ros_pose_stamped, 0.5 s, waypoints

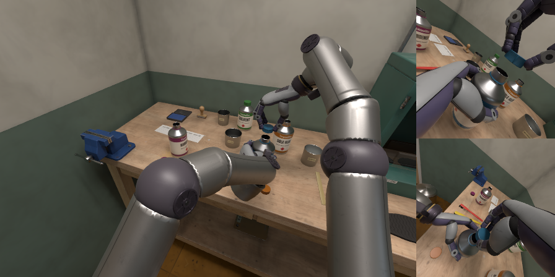R 590 -238 242, 0 0 -100, 50 86 0, 30, tips 16 28 137, 24 73 138, 5 75 138, -13 68 134. L 596 -249 121, 47 -81 -35, -87 -50 0, 70, tips 17 -10 136, 27 -96 138, 6 -96 138, -16 -98 134. Camera 58 -4 580, 81 -4 -59, -4 -100 0
right_pose: {position: {x: 0.5904, y: -0.2375, z: 0.2420}, orientation: {x: -0.260, y: -0.966, z: -0.001, w: 0.002}}
right_gripper: {position: 0.0297}
right_thumb: {thumb_x: 0.0165, thumb_y: 0.0276, thumb_z: 0.1368}
right_index: {index_x: 0.0244, index_y: 0.0730, index_z: 0.1382}
right_middle: {middle_x: 0.0055, middle_y: 0.0747, middle_z: 0.1375}
right_ring: {ring_x: -0.0133, ring_y: 0.0680, ring_z: 0.1341}
left_pose: {position: {x: 0.5962, y: -0.2487, z: 0.1208}, orientation: {x: 0.711, y: -0.410, z: 0.495, w: 0.285}}
left_gripper: {position: 0.0696}
left_thumb: {thumb_x: 0.0169, thumb_y: -0.0098, thumb_z: 0.1362}
left_index: {index_x: 0.0265, index_y: -0.0955, index_z: 0.1379}
left_middle: {middle_x: 0.0055, middle_y: -0.0963, middle_z: 0.1377}
left_ring: {ring_x: -0.0160, ring_y: -0.0984, ring_z: 0.1337}

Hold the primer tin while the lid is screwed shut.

right_pose: {position: {x: 0.5868, y: -0.2352, z: 0.2212}, orientation: {x: -0.260, y: -0.966, z: -0.001, w: 0.003}}
right_gripper: {position: 0.0147}
right_thumb: {thumb_x: 0.0173, thumb_y: 0.0466, thumb_z: 0.1319}
right_index: {index_x: 0.0234, index_y: 0.0608, index_z: 0.1346}
right_middle: {middle_x: 0.0055, middle_y: 0.0670, middle_z: 0.1348}
right_ring: {ring_x: -0.0134, ring_y: 0.0680, ring_z: 0.1341}
left_pose: {position: {x: 0.5960, y: -0.2484, z: 0.1216}, orientation: {x: 0.711, y: -0.411, z: 0.494, w: 0.285}}
left_gripper: {position: 0.0552}
left_thumb: {thumb_x: 0.0198, thumb_y: -0.0445, thumb_z: 0.1304}
left_index: {index_x: 0.0256, index_y: -0.0776, index_z: 0.1372}
left_middle: {middle_x: 0.0055, middle_y: -0.0829, middle_z: 0.1357}
left_ring: {ring_x: -0.0161, ring_y: -0.0918, ring_z: 0.1337}
